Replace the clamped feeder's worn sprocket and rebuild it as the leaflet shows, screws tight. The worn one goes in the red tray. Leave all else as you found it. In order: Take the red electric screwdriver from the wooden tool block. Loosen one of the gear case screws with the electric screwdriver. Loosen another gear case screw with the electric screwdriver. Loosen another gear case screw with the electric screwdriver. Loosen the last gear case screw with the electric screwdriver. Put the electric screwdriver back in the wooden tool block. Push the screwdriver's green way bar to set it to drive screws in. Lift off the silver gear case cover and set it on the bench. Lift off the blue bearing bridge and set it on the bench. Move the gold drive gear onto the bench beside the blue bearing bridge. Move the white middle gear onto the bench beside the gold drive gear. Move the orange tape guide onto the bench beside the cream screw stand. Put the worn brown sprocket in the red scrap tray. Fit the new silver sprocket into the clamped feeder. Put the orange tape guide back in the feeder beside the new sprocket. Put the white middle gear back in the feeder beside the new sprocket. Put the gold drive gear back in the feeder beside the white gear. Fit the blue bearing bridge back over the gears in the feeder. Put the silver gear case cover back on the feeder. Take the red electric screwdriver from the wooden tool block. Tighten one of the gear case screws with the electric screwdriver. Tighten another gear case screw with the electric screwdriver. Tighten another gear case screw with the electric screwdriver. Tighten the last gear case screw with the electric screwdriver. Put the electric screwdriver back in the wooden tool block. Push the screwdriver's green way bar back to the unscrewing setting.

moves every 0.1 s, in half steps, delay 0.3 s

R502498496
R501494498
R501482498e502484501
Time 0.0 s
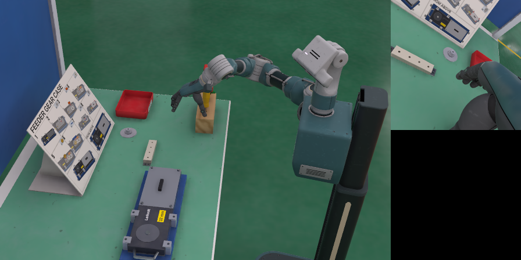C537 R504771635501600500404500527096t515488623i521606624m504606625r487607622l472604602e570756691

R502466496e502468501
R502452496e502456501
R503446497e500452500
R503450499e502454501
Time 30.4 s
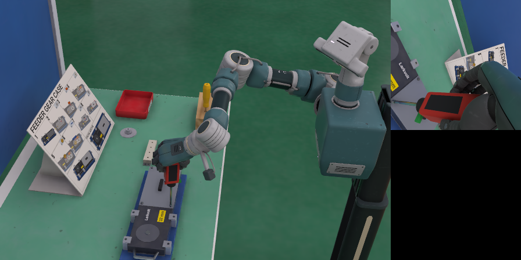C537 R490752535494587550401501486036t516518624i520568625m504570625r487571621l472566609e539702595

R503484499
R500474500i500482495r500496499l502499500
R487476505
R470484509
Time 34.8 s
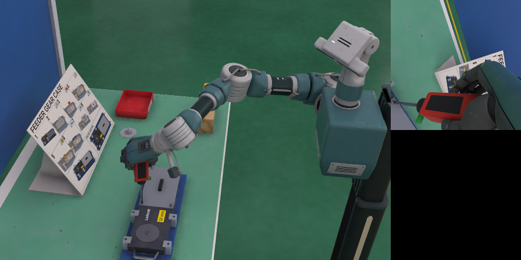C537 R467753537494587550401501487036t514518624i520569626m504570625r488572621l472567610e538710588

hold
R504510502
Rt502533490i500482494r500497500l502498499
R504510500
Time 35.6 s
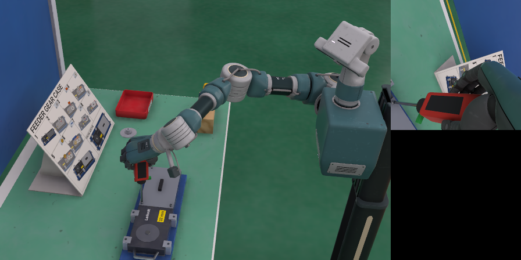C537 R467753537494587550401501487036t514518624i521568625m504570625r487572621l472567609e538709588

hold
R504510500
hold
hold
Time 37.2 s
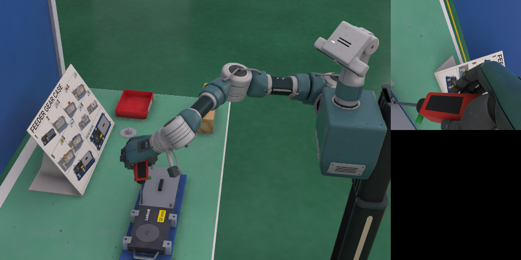C537 R467752537494587550401501487036t514518624i521568625m503570625r487571621l472567609e538709588

hold
hold
hold
hold
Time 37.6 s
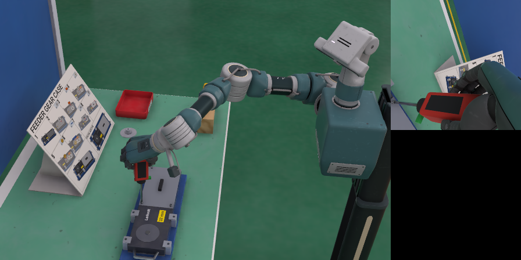C537 R467752537494587550401501487036t514518624i521568625m503570625r487571621l472567609e538709588

R503506499
R503504499
R504500500
R504498500
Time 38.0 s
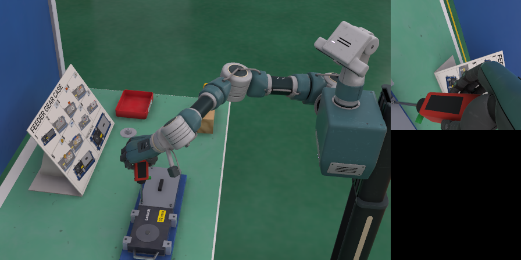C537 R467752537495587550401501487036t514518624i521568625m503570625r487571621l472567609e538709588

R504496500
R504494500
R502494501
R502492501
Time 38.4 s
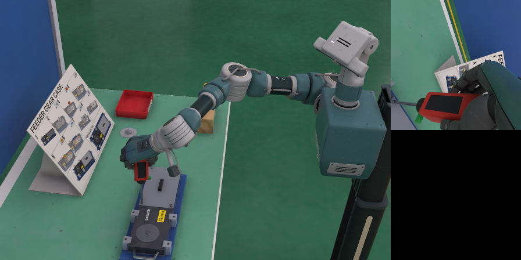C537 R467752537495587550401502487036t515518624i521568625m503570625r487571621l472567609e538709588

hold
R504492500
R504488500
R504480502
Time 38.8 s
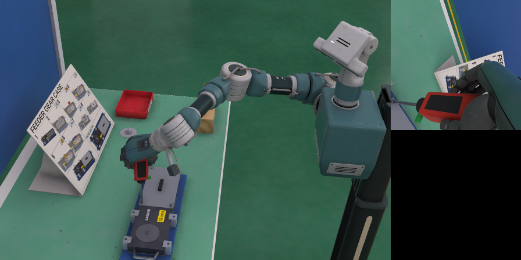C537 R467751537495587549401502487036t515518624i521568625m503570625r487571621l472567609e538709588

R504474506
R507478523
R511486544
R514496572499500497500
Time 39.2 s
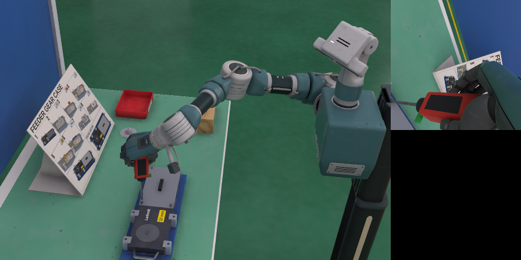C537 R467749538495587549401502487036t516518624i521568625m503570625r487571621l472567609e538707588

R516500592e497504597
R520502600
R521504597
R518502580
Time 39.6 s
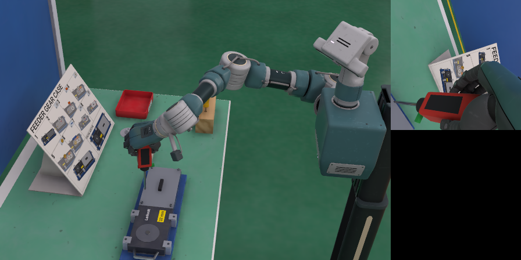C537 R469747549496587549401503486036t516518624i521568625m503570625r487571621l472567609e538705599

R514502558
R509504534501500498500t500534490m501491497l500499500
R505506518
hold
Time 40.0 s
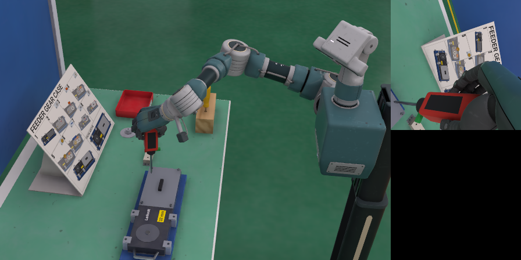C537 R473748569495587549401502486036t516518624i521568625m503570625r487571621l472567609e540705620

hold
hold
hold
hold
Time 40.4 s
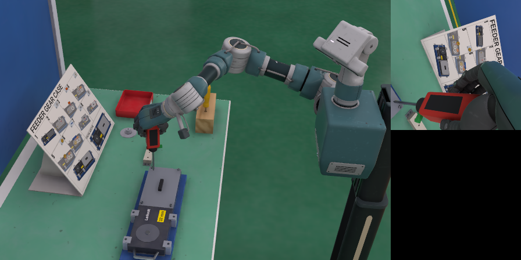C537 R474749573496587549401503486036t515518624i521568625m504570625r487571621l472566609e541706625

R502496496
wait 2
Rt499534490l501498500
hold
R503498499
R500500509
R497502521
R495502526
R496502524
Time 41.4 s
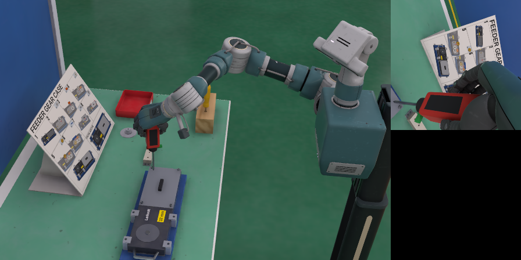C537 R473749573496587549401503486036t515518624i521568625m504570625r487571621l472566610e541706625

R497504521
R497504516
R499504508
R502504501
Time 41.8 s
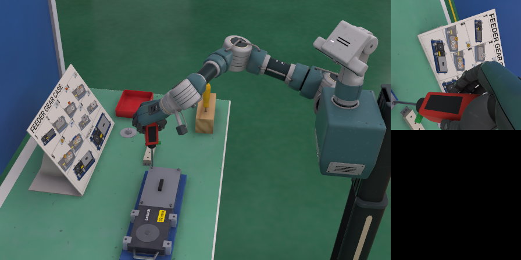C537 R472750579496587549401503486036t515518624i521568625m504570625r487571621l472566610e542707629

hold
hold
hold
R501498498
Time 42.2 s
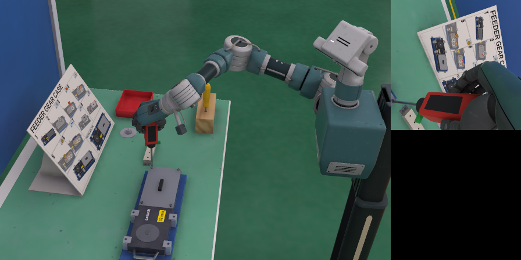C537 R472752581496587549401503486036t515518624i521568625m504570625r487571621l472566610e543707631

R500500500
R501502498
R502502496t499534490l502499500
R502506496
R503508497
R503508497
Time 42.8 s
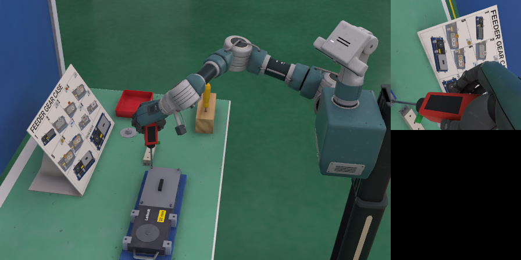C537 R471752581496587549401503486036t515518624i521568625m504570625r487571621l472566610e543708631

R503510499
R501512498
hold
hold
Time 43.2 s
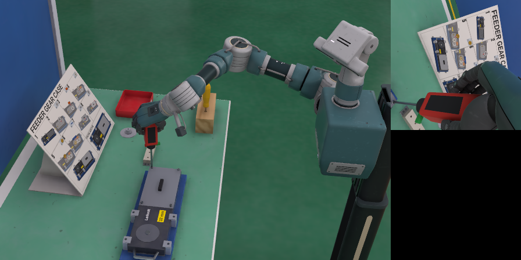C537 R471753581496587549401503486036t514518624i521568625m504570625r487571621l472567610e542708631

hold
hold
R504510500
hold
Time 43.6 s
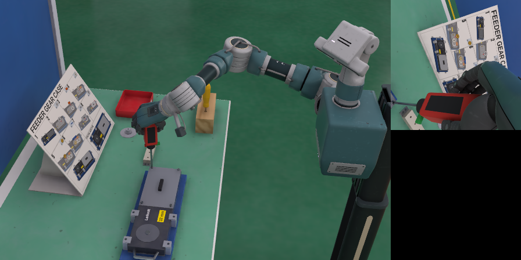C537 R471753581496587549401503487036t513518624i521568625m504570625r487572621l472567610e542708631

hold
Rt502534490i500483495r501497500
hold
hold
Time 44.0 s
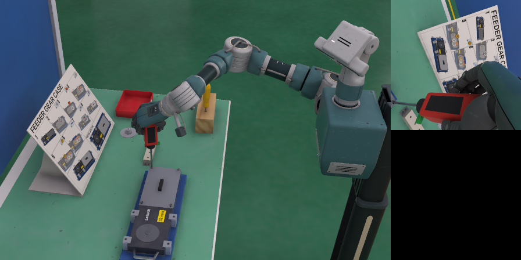C537 R471753581496587549401503486036t513518624i521568625m504570625r487572621l472567610e542708631

hold
R503510499
hold
hold
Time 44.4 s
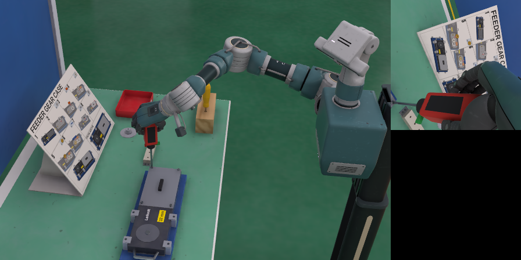C537 R471753581495587549401502486036t513518624i521568625m504570625r488572622l472567610e542708631

Rt503534490r500496499
hold
hold
hold
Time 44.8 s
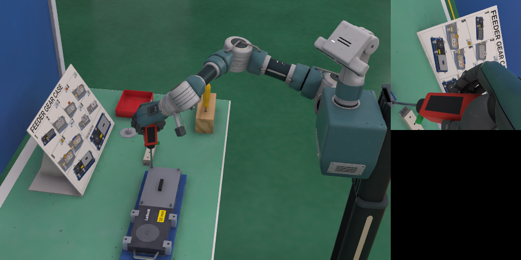C537 R471753581495587549401502487036t513518624i521568625m504570625r488572622l472567610e542708631

hold
R504510500
hold
hold
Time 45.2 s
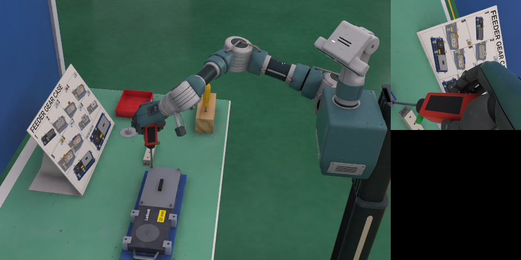C537 R471753581496587549401503486036t514518624i521568625m504570625r488572621l472567610e542708631

hold
Rt504534490i499483495
hold
hold
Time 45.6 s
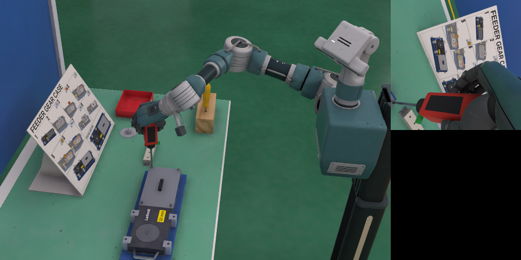C537 R471752581496587549401503486036t514518624i521568625m504570625r488572621l472567610e542708631

R503510499
hold
hold
hold
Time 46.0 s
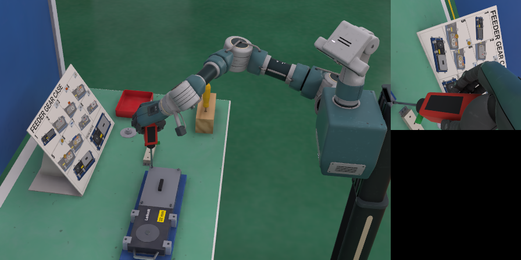C537 R471752581496587549401503486036t515518624i521568625m504570625r488572621l472567610e542708631

hold
hold
hold
hold
